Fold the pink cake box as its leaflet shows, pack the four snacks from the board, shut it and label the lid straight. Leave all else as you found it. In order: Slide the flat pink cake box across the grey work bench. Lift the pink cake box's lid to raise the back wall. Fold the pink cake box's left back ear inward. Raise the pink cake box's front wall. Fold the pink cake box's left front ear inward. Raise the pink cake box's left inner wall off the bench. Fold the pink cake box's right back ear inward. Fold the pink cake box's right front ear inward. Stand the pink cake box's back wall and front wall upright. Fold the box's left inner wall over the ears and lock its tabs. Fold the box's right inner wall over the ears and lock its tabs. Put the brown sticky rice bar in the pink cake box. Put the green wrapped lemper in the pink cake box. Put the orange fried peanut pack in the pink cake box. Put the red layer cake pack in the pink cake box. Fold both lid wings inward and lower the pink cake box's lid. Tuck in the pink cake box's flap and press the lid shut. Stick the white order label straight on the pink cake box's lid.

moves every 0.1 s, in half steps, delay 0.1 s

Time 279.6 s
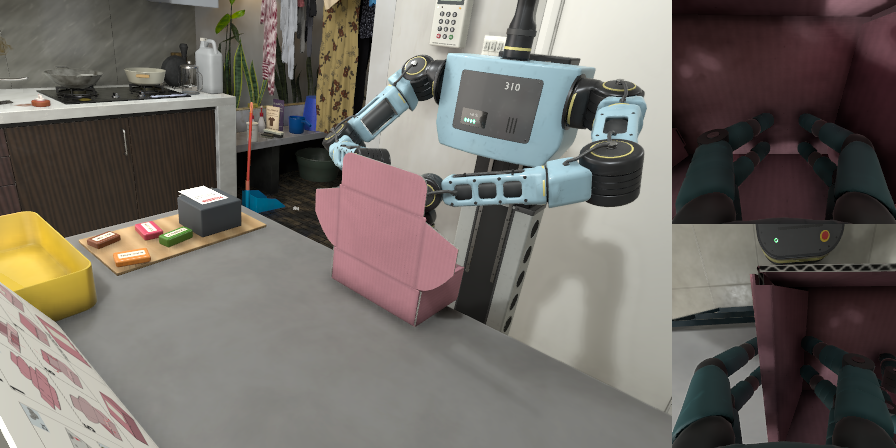C524 R527621479499600500570500429035t518475631i519526631m481526632r481475631e516575554 L547624448491599490570499429025t518523629i519482629m481477630r481524631e623548433

R498502504500500500500t500505500m500498499r500504500
R496504505r500504500
R495504506t500505500r500504500
R492504507t500504500r500504500
R492504507t500504500r500504500
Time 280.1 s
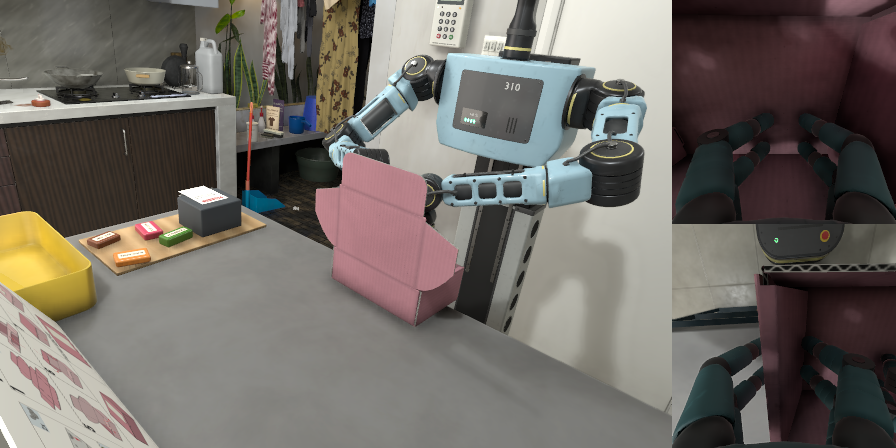C524 R526621479499600500570500429030t518480631i519526631m481526631r481479631e516575555 L547624448491599490570499429025t518523629i519482629m481477630r481524631e623548433

R492504507t500504500m500499500r500504500
R495504506t500504501i500499500r500504501
R496504505t500504500i500499499m500499499r500504500
Rt500505500i500499500r500504500
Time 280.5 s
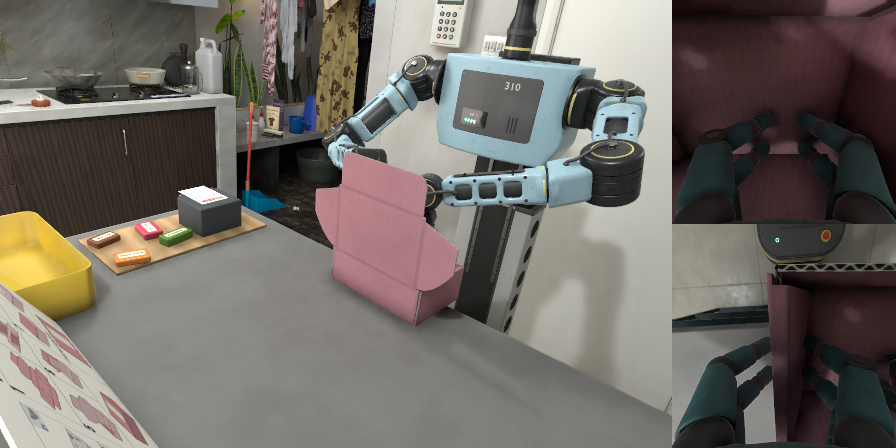C524 R526621480500600500570500429027t518485631i519528631m481528632r481484631e515575556 L547624447491599490570499429025t518522629i519482629m481477630r481524631e623548433

Rt500506500i500499500r500505500
Rt500503500i500499500m500499500r500505500
Rt500499500m500499500r500505500
Rt500504498i500496499m500496499r500503498
Rt500513494i500480495m500481495r500516492
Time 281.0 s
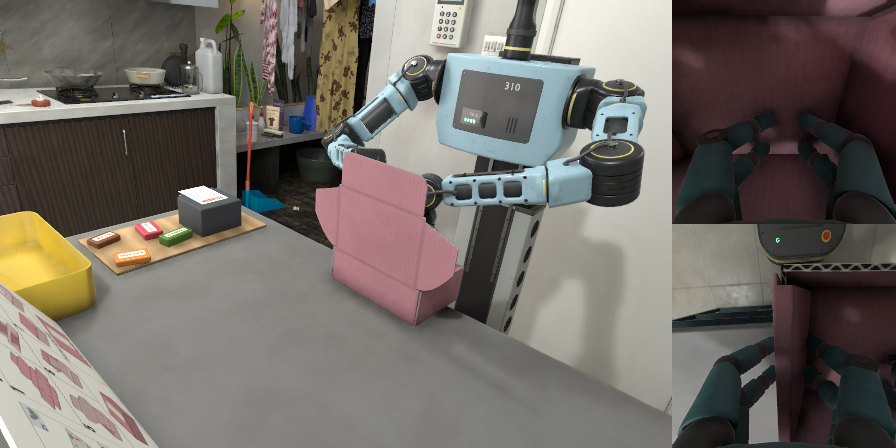C524 R525621481500600500570500429025t518488632i519529631m481530631r481489632e515575556 L547624448491599490570499429025t518522629i519482629m481477630r481524631e623548433

Rt500521489i500468488m500468488r500528483
Rt500524487i500463484m500463484r500533478
Ri500468486m500468486
Rt500519489i500478489m500478490r500527481 Lt501499502i500496502m500501500r500498500
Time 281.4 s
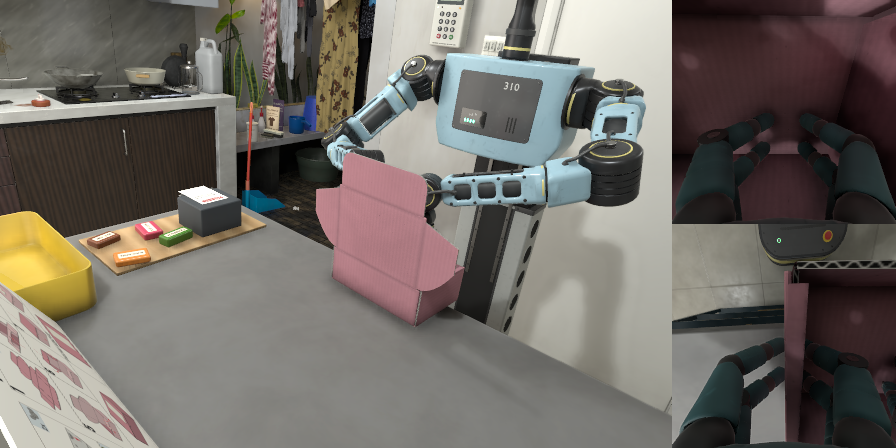C524 R525622481500600500570500429003t518496628i519515628m481515628r481496628e515575556 L547624448492599490570499429025t518524629i519482628m481477630r481524631e623548433

Lt500497501i500499501m500505499r500494499
Ri500477489 L504502502t500496501i500500501m500506499
L504482502t500498500i500498501m500503499r500497499
L502448501t500498500i500497501m500499500r500501500
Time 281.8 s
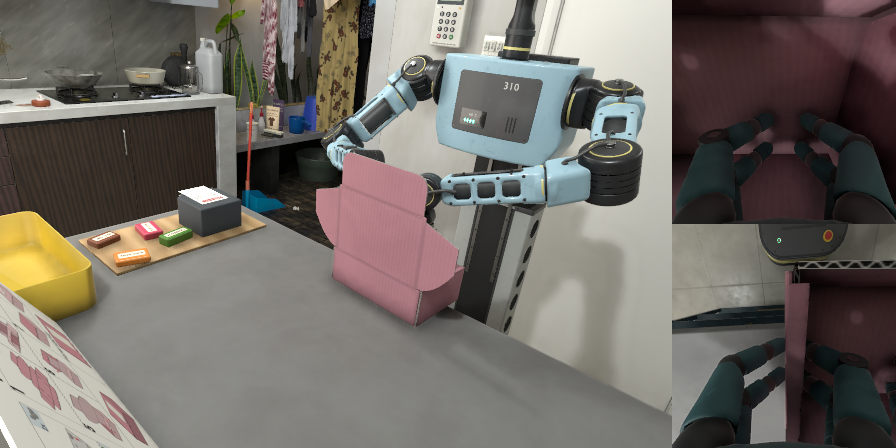C524 R525622481499600500570501429003t518497628i519516628m481516628r481497628e515575556 L547624448492599490570498428025t518523630i519482629m481481630r481519630e622548433

L503410499t500503501i500493502m500494502r500506501
L501388503
L501382503m500496501
Rt500517490m500476488r500526482 L517392501504500502500e524454482
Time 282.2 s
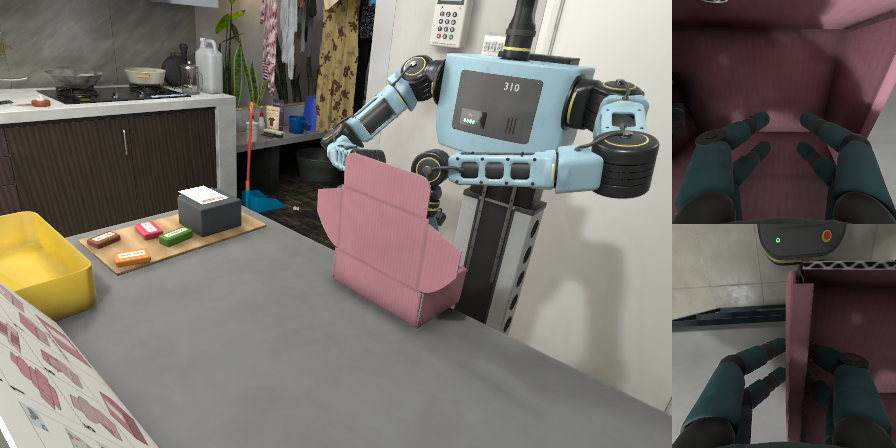C524 R525622481500600500570500429003t518497628i519516628m481516629r481497628e515575556 L547610448490599490570500429032t518524631i519476631m481476631r481523631e625543431

L543408498509502504500e552456474
R487500499 L577430496516502508500e590472467
R469498496 L602450495520502509500
R448498493 L602464495520502509500
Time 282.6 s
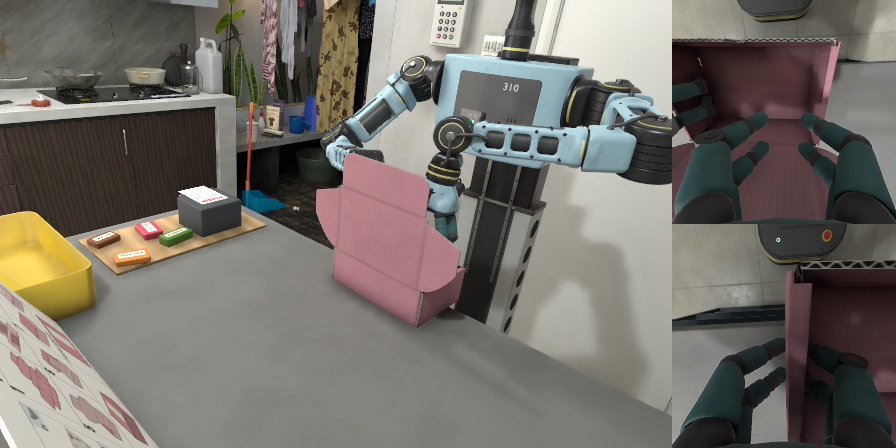C524 R524622480500600500570500429003t518497628i519516628m481516629r481497628e515575556 L555594447486599496569506428034t518525631i519475631m481475631r481524631e633536427

R435498492 L588476497518502508500
R429500491 L558484498514502504500
R426498492 L530492501
R428500493
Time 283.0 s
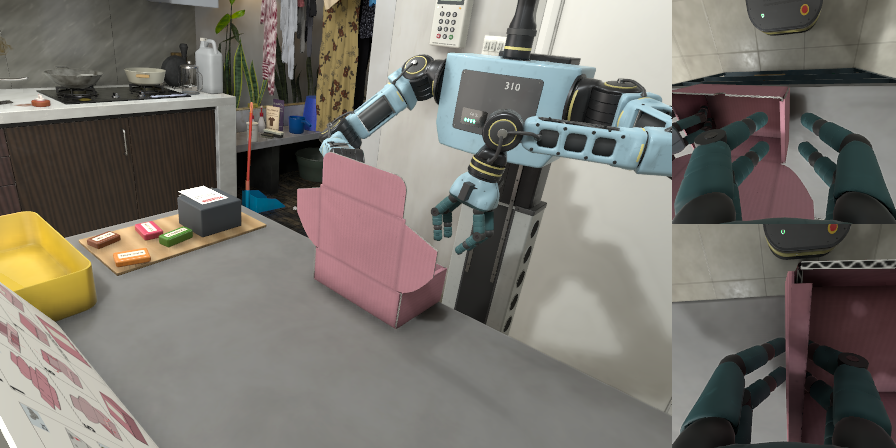C524 R513622479500600500570500429003t518497628i519516628m481516629r481497628e513572555 L568590447481598505568517429034t518525631i519475631m481475631r481524631e652536424

R429498491 L504500502
R433498493
R437496493
R453498496
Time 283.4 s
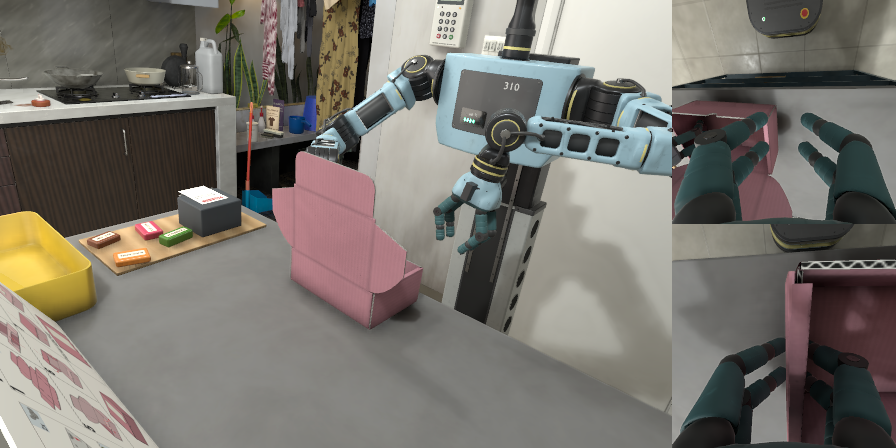C524 R500622477500600500570500429003t518497628i519516628m481516629r481497628e512569553 L569590447482598506568517429034t518525631i519475631m481475631r481524631e653535424

Ri500475488r500525483
hold
hold
hold
hold
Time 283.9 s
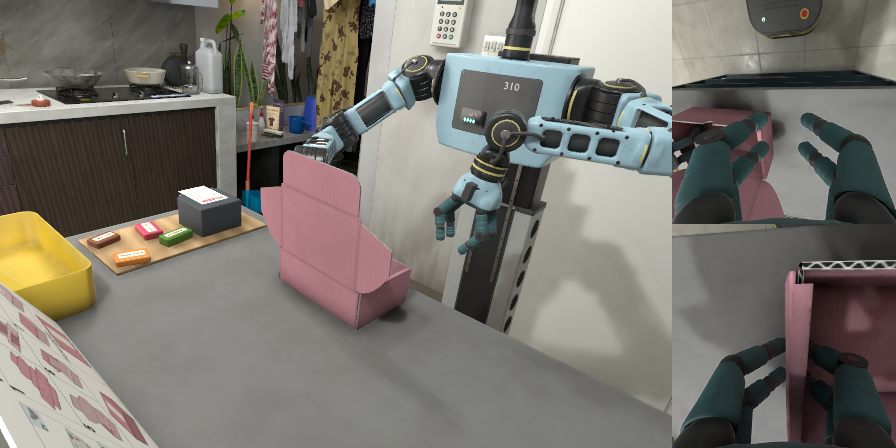C524 R496622476500600500570500429003t518497628i519516629m481516629r481497628e511568552 L569590447482598506568517429034t518525631i519475631m481475631r481524631e653535424

hold
hold
R500498504 L504498502
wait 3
Rt500515492i500477489m500478489r500523485
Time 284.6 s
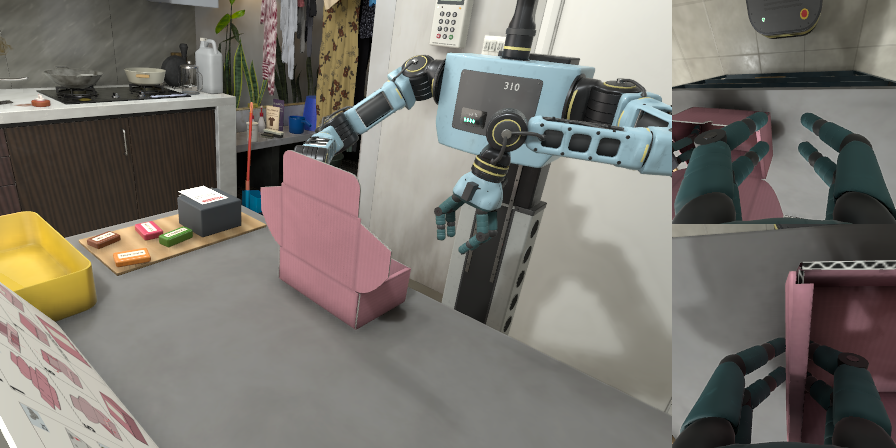C524 R496622477500600500570500429003t518497628i519516629m481516629r481497628e511568552 L569590447482598506568517429034t518525631i519475631m481475631r481524631e653535424

Rt500507497i500489496m500490496r500511494
Rt500499500i500501500m500501500r500499500
Rt500498500i500503500m500502500r500498500
Rt500496500i500504500m500504500r500496500
Rt500482501i500513501m500513501r500482501
Rt500479501i500514501m500515501r500479501
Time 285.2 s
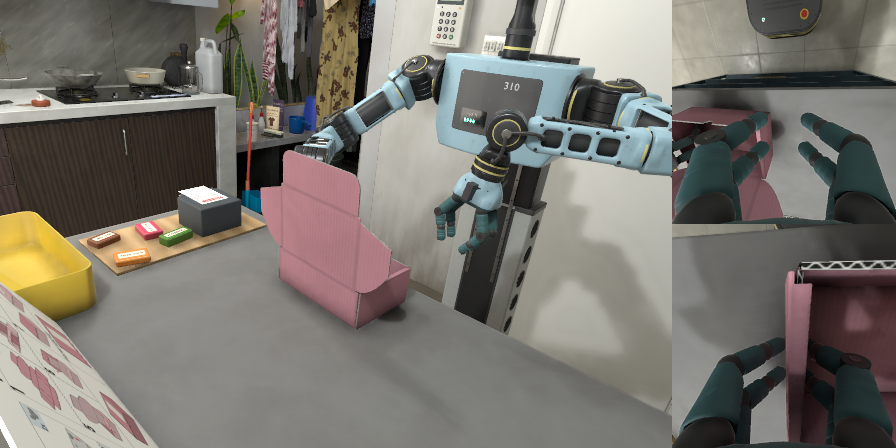C524 R496622477500600500570500429010t518494629i519520629m481520629r481494629e511568552 L569590447482598506568517429034t518525631i519475631m481475631r481524631e653535424

Rt500485502i500508502m500509502r500484502
Ri500500501m500500501
Ri500494501m500494501r500498501
hold
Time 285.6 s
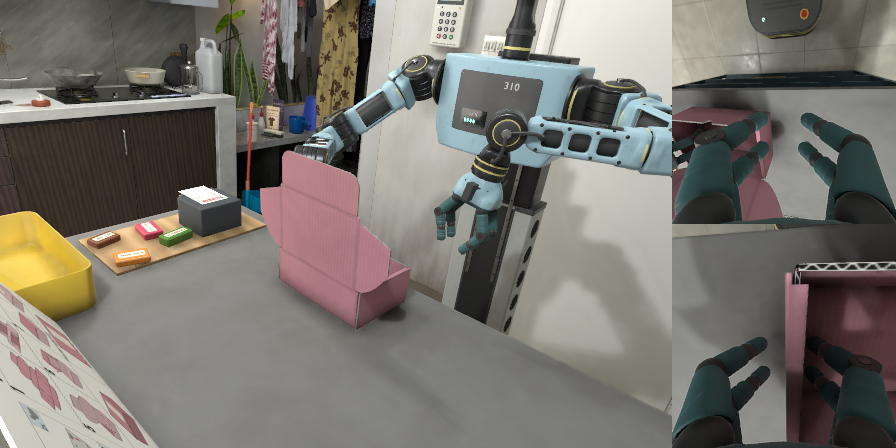C524 R496622477500600500570500429039t518475631i519530631m481531631r481476631e511568552 L569590447482598506568517429034t518525631i519475631m481475631r481524631e653535424

hold
Ri500499500
R502482501
R504456500
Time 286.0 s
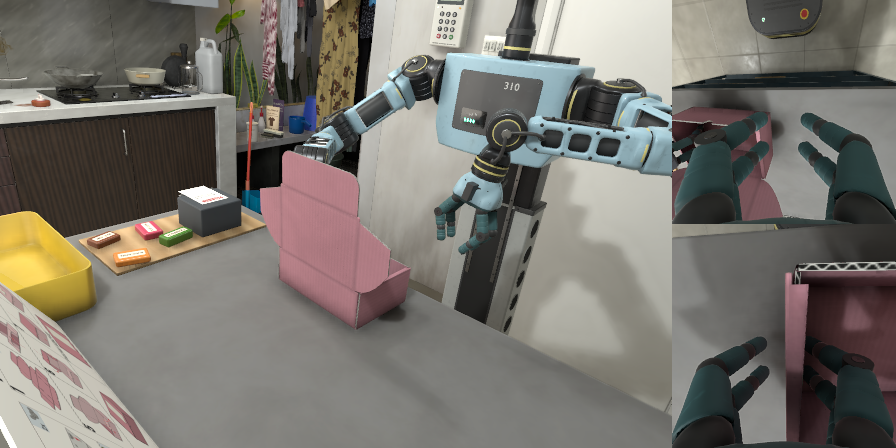C524 R496622477500600500570500429034t518475631i519525631m481525631r481475631e511568552 L569590447482598506568517429034t518525631i519475631m481475631r481524631e653535424

R505424498
R506400496
R506406496
R504428500
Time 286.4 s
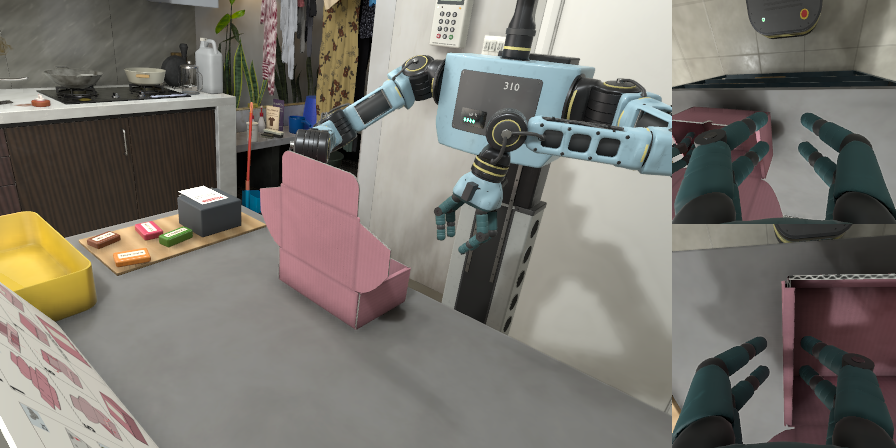C524 R496611476499600500570500429034t518475631i519525631m481525631r481475631e509565552 L569590447482598506568517429034t518525631i519475631m481475631r481524631e653535424

R496458509
R482478520
R477498525
R481514522
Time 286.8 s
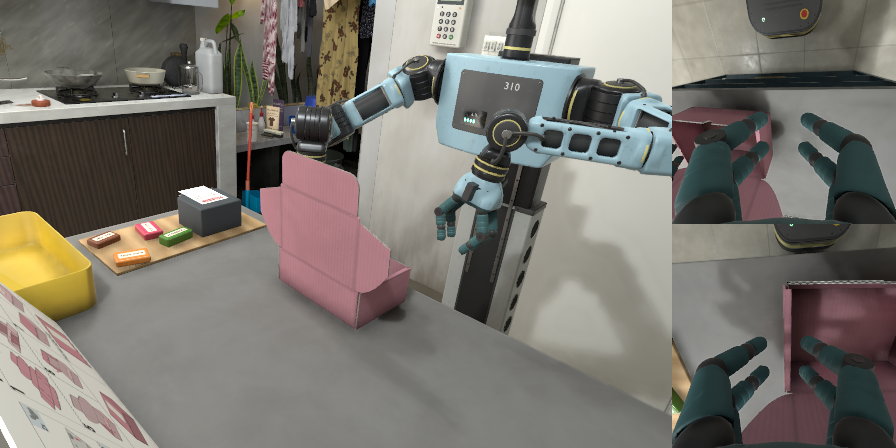C524 R496601477499600500570500429034t518475631i519525631m481525631r481475631e507562552 L569590447482598506568517429034t518525631i519475631m481475631r481524631e653535424

R491524514
R497528505
R501528503
R502526501
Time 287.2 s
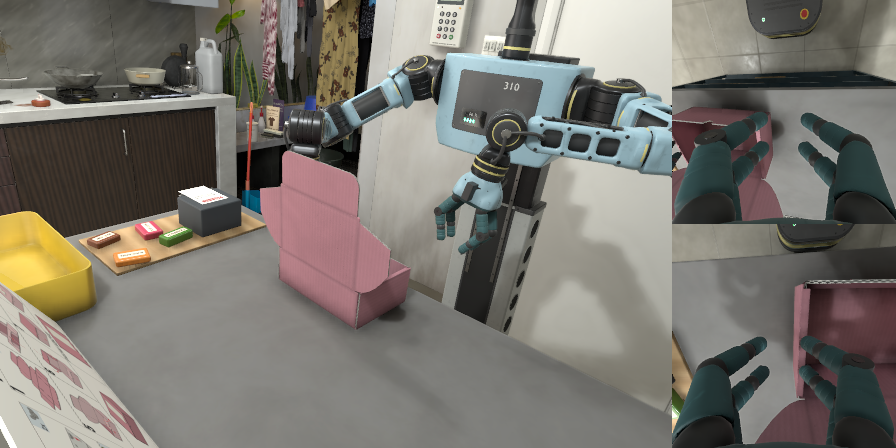C524 R493605480500600500570500429034t518475631i519525631m481525631r481475631e507563554 L569590447482598506568517429034t518525631i519475631m481475631r481524631e653535424

R501524503
hold
Rm500502501
Ri500503502
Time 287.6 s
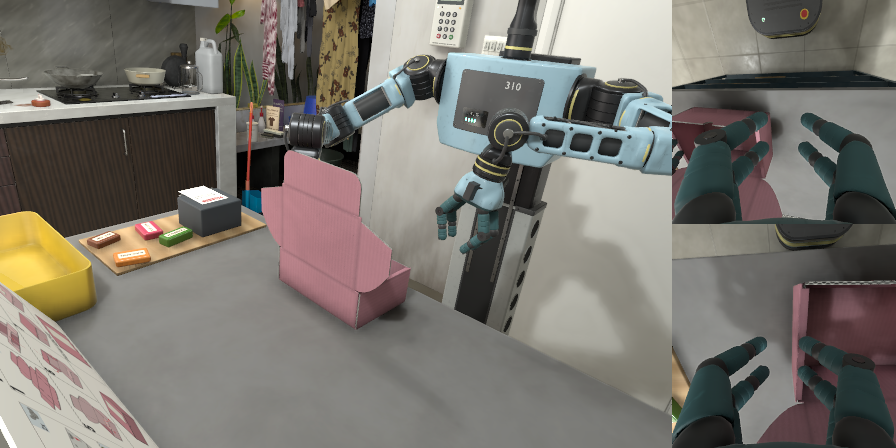C524 R493606479500600499570499429032t518475631i519523630m481523630r481475631e507563554 L570590447482598506568517429034t518525631i519475631m481475631r481524631e653535424

Rm500503502 L497500501
Ri500504503m500504502
hold
Rm500504502
R499498502i500505503m500504502 L512500497
R502470501m500505502 L534502494502498501500
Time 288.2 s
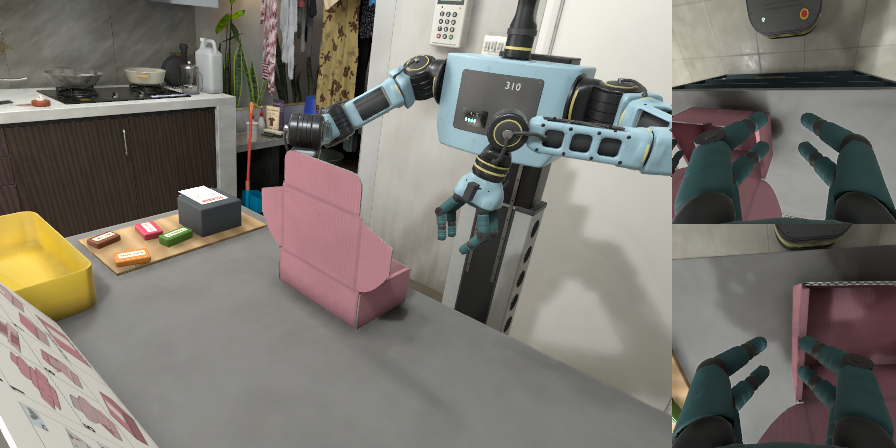C524 R493606479501600499570499429033t518475631i519524630m481524631r481475631e507563554 L570590447482598506568517429034t518525631i519475631m481475631r481524631e653536424

R493444514504510502500e485476504 L566506487
R481422540501524503500i500501500m500501500e469456529 L594506482501496503500
R461436579501542503500i500498499m500498499e461450570 L610508481501496503500
R443466612500558500500e469462600 L614508483502496501500
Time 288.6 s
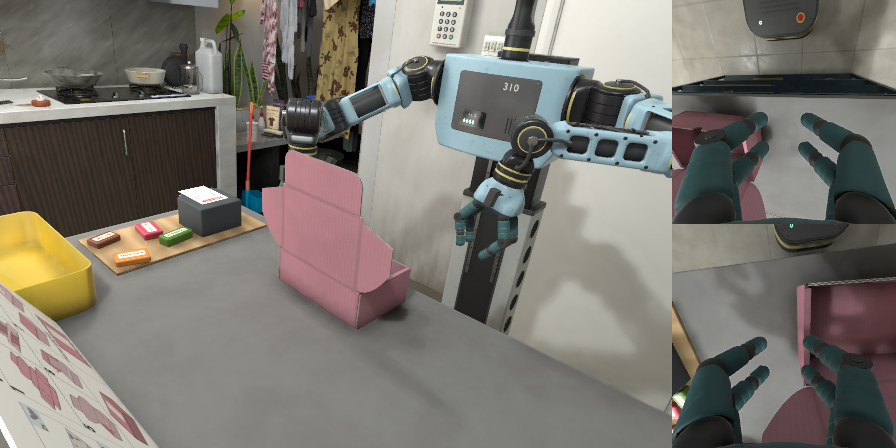C524 R491597483500600500564500423037t518475631i519527633m481527632r481475631e505560556 L581591444481598507569518430034t518525631i519475631m481475631r481524631e664536425

R429492632501570498500i500498499 L612510482502496501500
R423500636501574498500i500499499 L611510479502496501500
R424500634500574500500 L602510481502496501500
R425498633500574500500 L587508483503496499500
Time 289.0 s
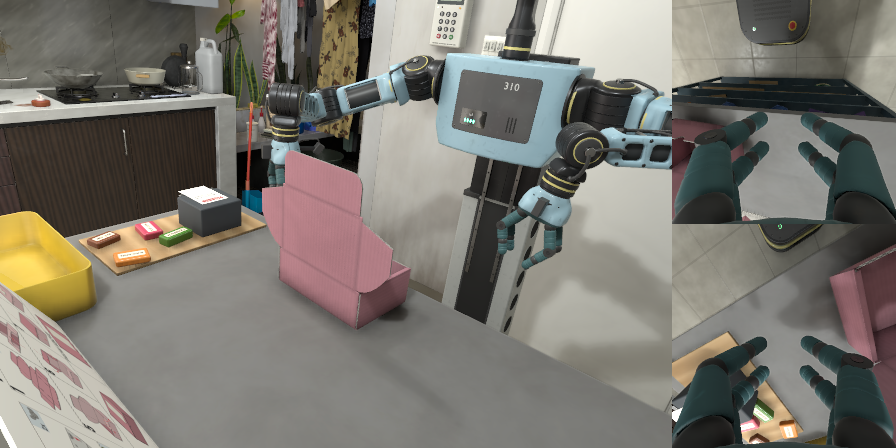C524 R479595504500600500529500404034t518475631i519525631m481526631r481475631e501555574 L600593440479597507570520432034t518525631i519475631m481475631r481524631e686533432

R427498633502574501500 L560506490
R427500633502576501500 L531502495501498498500
R425500633503576504500
R425500633505574504500
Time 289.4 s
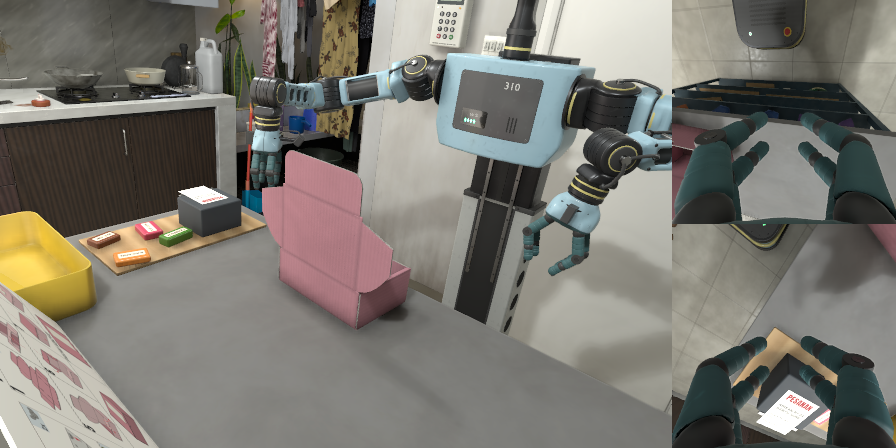C524 R466595527500600500484500401034t518475631i519525631m481526631r481475631e502549592 L610594439479597508571521433034t518525631i519475631m481475631r481524631e697531440

R427498632505574504500
R429496632506574505500
R429496632506574507500 L502500501
R427498632506574507500
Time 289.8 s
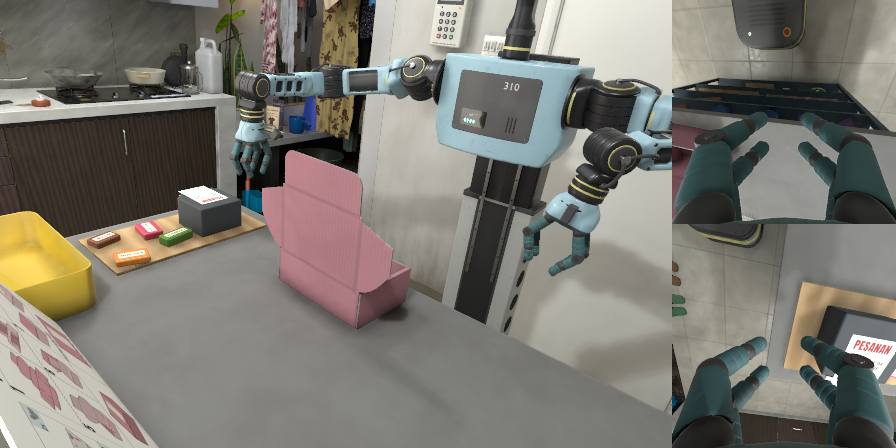C524 R453595550498600503443501418034t518475631i519525631m481526631r481475631e505541604 L610594439479597508572521433034t518525631i519475631m481475631r481524631e697531440

R427498632506574507500
R427500633507574508500
R436498618506566505500
R449498595506554505500
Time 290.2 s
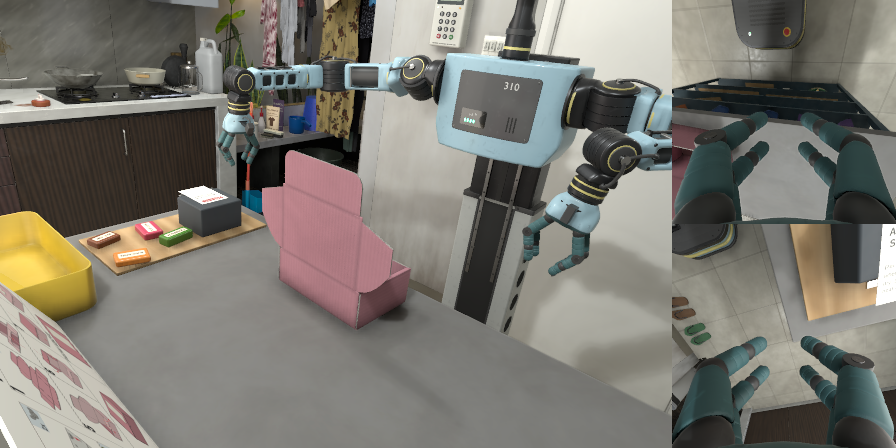C524 R440595573497600507413501451034t518475631i519525631m481526631r481475631e507536608 L609594439479597508572521433034t518525631i519475631m481475631r481524631e697531440

R468498560505536504500
R486500529
hold
hold
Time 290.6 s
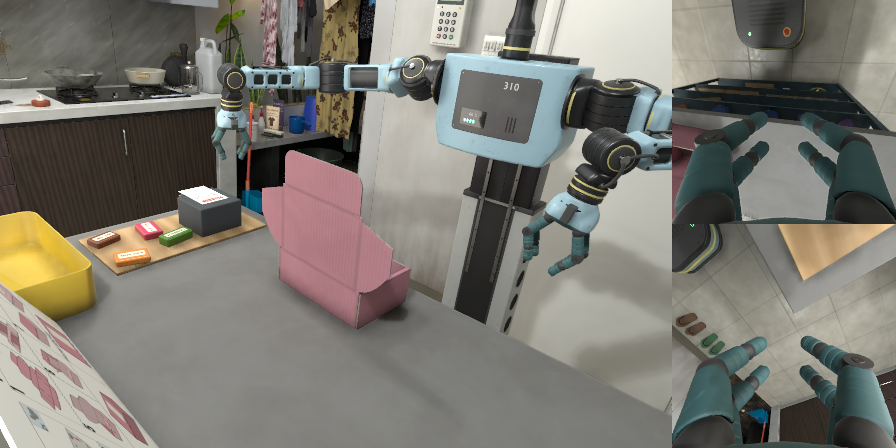C524 R434595583497599510405500470034t518475631i519525631m481526631r481475631e507538607 L609594439479598507572520433034t518525631i519475631m481475631r481524631e697531440

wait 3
R503498499
hold
hold
R503498499
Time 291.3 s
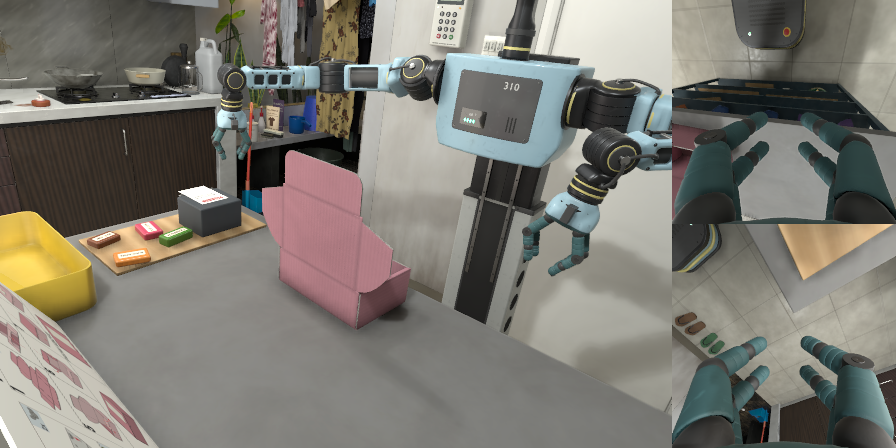C524 R434595583497599510405500470034t518475631i519525631m481526631r481475631e507538607 L609594439479598508572520433034t518525631i519475631m481475631r481524631e697531440

hold
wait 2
B500497504
B498490512
B497481524
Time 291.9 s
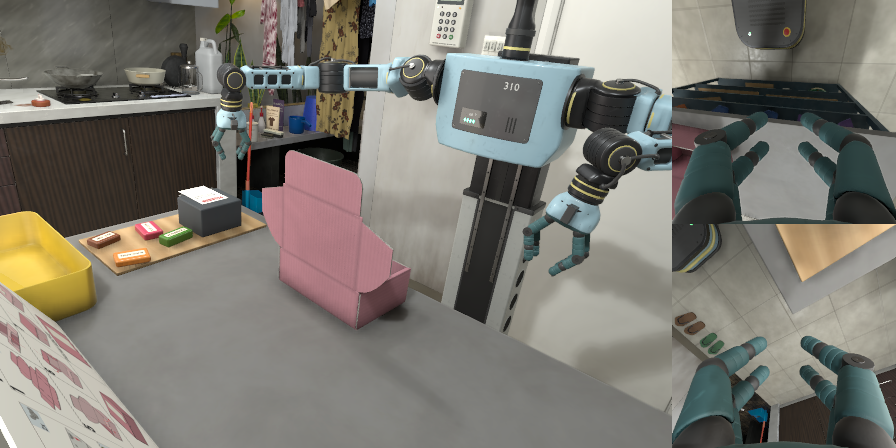C524 R433595582496599510405500469034t518475631i519525631m481526631r481475631e506538607 L610594439479597507572521434034t518525631i519475631m481475631r481524631e697531440

B496472536
B496464547
B495456556
B494450564
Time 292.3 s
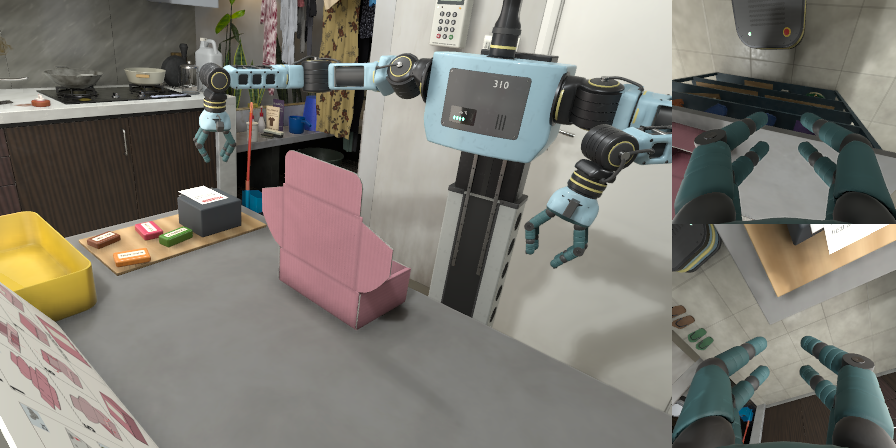C524 R422594570495599510409500459034t518475631i519525631m481526631r481475631e493538604 L614594448478597505579521442034t518525631i519475631m481475631r481524631e700531457

B494445571
B494441576
B494439579
B494438581
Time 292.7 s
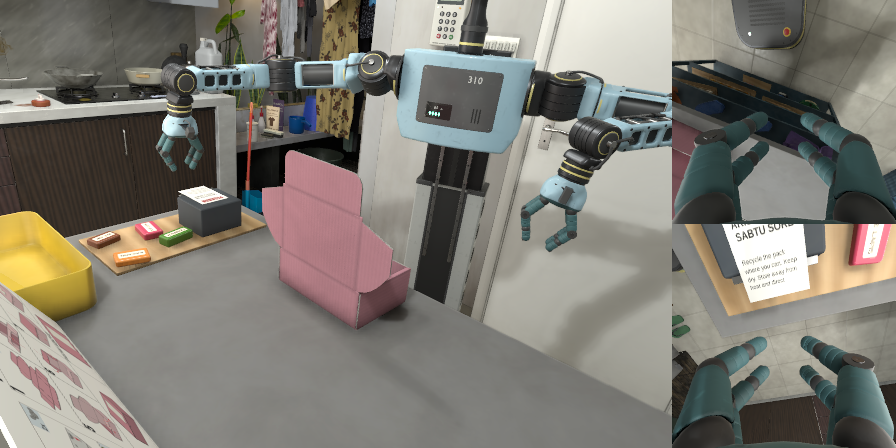C524 R405595545493599509420500440034t518475631i519525631m481526631r481475631e468538593 L618594466478597500589521460034t518525631i519475631m481475631r481524631e700531491

B494438580
B494439578
R502498501 B494442574
B494447569
